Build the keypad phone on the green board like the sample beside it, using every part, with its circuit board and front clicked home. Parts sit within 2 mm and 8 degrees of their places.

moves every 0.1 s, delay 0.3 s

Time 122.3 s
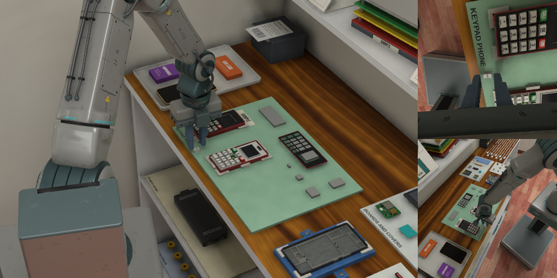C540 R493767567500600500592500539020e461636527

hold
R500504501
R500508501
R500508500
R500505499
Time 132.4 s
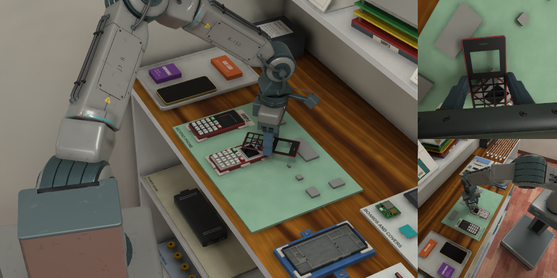C540 R535764563500600501479501402059e467654541

R487504498500484500500
R496503500
R500502500
hold
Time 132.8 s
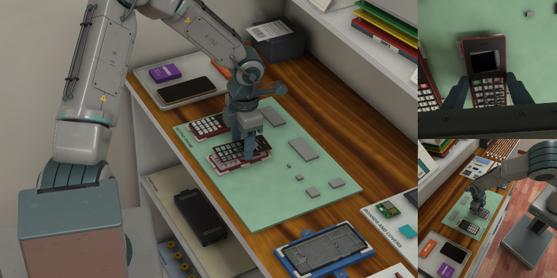C540 R519764560500600500540500408059e461645535

hold
hold
R500504500
R500507500
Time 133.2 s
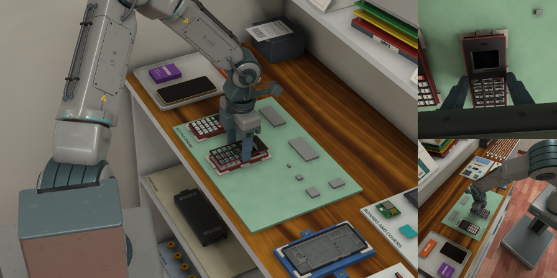C540 R518765560500600500545500411059e462644535

R500507500
R500504500
R500502500
R500501500500500501510
R500500500500500501507
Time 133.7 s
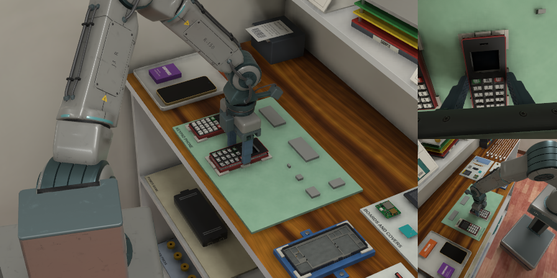C540 R518768560500600500545500411059e462646536

hold
R500500500
R500500500
R500497500
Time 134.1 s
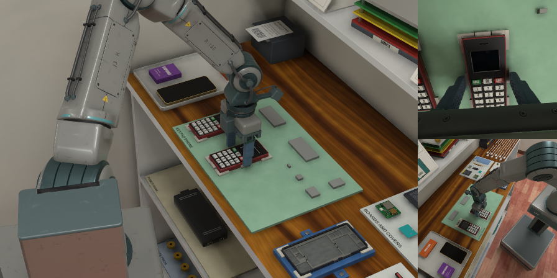C540 R518768560499600500545500410069e463646536

R500493500500500499487
R500493500
R500496500
hold
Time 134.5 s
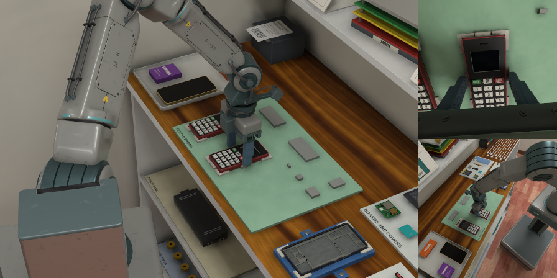C540 R518768560499600500545500411066e463646536

hold
hold
R500502500
R500506500
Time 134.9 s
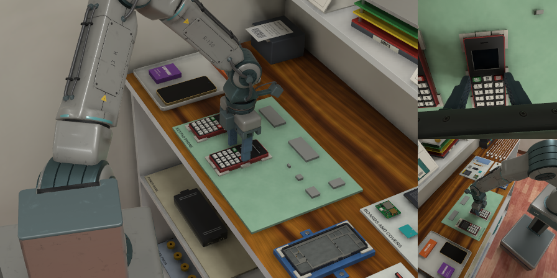C540 R518766560500600500545500411053e462645535

R500509500
R500510500
R500510499
R499514499
R499517500
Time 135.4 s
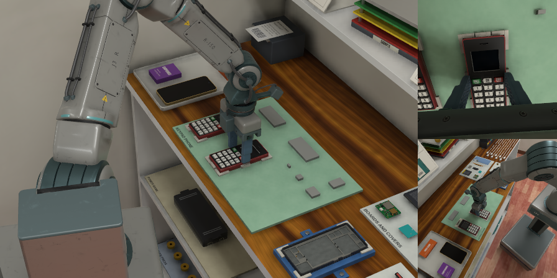C540 R519768560500600500545500410053e463646536

R499519500
hold
hold
hold
